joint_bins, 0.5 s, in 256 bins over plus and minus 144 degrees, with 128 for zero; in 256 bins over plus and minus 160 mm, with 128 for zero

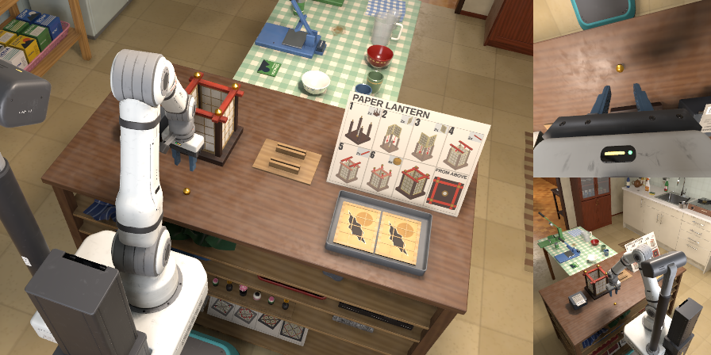R joints -11 16 130 0 34 17, 438 70 124, 0 0 -100, 11 99 0, 41. Torso joints 490. Base. Camera -476 -407 1282, 63 16 -76, 31 -95 6

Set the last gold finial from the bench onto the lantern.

128 134 131 128 119 124 94 128 128 128 128
